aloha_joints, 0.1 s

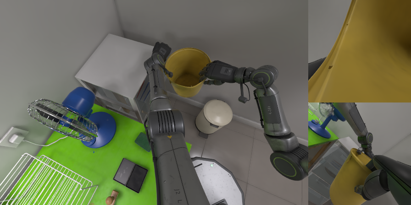R joints 8 -6 114 -157 72 137, 604 -111 941, 36 8 -93, 67 67 32, 0, tips 16 44 148, 26 64 149, 5 61 148, -15 61 145, -33 70 130. L joints 50 -4 33 39 -26 -69, 883 2 882, 51 0 -86, -54 78 -32, 23, tips 18 -27 148, 18 -84 149, 7 -52 86, -12 -49 75, -26 -47 68. Torso joints 867. Camera 323 241 1542, 40 -12 -91, -37 -93 -4
[0.876, -0.068, 0.583, 0.686, -0.453, -1.211, 0.20, 0.018, -0.027, 0.148, 0.018, -0.084, 0.149, 0.007, -0.052, 0.086, -0.012, -0.049, 0.075, -0.026, -0.047, 0.068, 0.143, -0.103, 1.986, -2.739, 1.260, 2.388, 0.00, 0.016, 0.044, 0.148, 0.026, 0.064, 0.149, 0.005, 0.061, 0.148, -0.015, 0.061, 0.145, -0.033, 0.070, 0.130, 0.867]

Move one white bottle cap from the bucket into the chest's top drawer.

[0.840, -0.071, 0.692, 0.628, -0.502, -1.158, 0.20, 0.018, -0.027, 0.148, 0.018, -0.083, 0.149, 0.007, -0.052, 0.087, -0.012, -0.049, 0.076, -0.026, -0.047, 0.070, 0.131, -0.098, 1.990, -2.712, 1.229, 2.383, 0.00, 0.016, 0.077, 0.133, 0.024, 0.047, 0.141, 0.005, 0.059, 0.147, -0.014, 0.057, 0.143, -0.033, 0.065, 0.129, 0.867]
